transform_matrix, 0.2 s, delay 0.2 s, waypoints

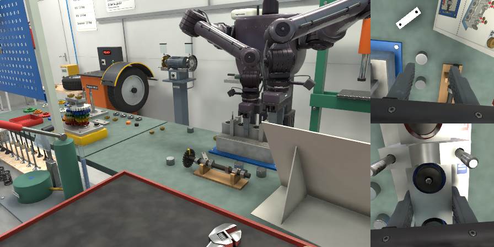R 359 57 967, 0 0 -100, -100 0 0, 46. L 521 218 1056, 0 0 -100, 100 0 0, 47. Base. Camera 1321 496 1360, -74 -59 -32, -61 79 -5
right matrix: -0.004 -1.000 0.001 0.359 -1.000 0.004 0.003 0.057 -0.003 -0.001 -1.000 0.967; gripper: 0.046
left matrix: 0.004 1.000 -0.001 0.521 1.000 -0.004 0.004 0.218 0.004 -0.001 -1.000 1.056; gripper: 0.047
base: 0.000 0.000 0.000

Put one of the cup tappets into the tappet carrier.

right matrix: -0.010 -1.000 -0.001 0.360 -1.000 0.010 0.004 0.057 -0.004 0.001 -1.000 0.978; gripper: 0.064
left matrix: 0.005 1.000 0.001 0.521 1.000 -0.005 -0.001 0.219 -0.001 0.001 -1.000 1.056; gripper: 0.051
